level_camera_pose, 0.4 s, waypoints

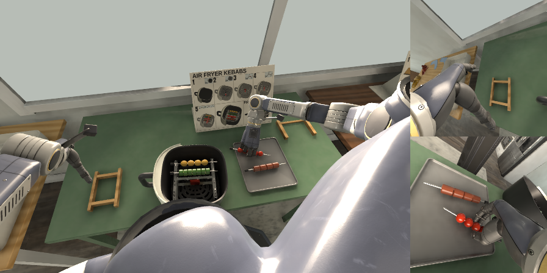R 217 749 474, -1 100 0, -23 0 -97, 21, tips 15 25 124, 24 62 125, 6 61 126, -10 40 66, -21 39 59. L -385 500 272, 0 100 0, 69 0 -73, 96, tips 17 31 114, 23 -122 116, 4 -123 122, -14 -122 116, -34 -117 93. Base. Camera 1573, 0 80 60, 100 0 0
R554687368499600500477500403021t500500500i500500500m500500500r500500500l500500500 L404625318500600500569500427096t500500500i500500500m500500500r500500500l500500500 B500500500

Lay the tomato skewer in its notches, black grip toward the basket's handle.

R554687369499600500477500403003t500511498i499494499m500499498r500500497l500500497 Lt500501500i500498498m500501500
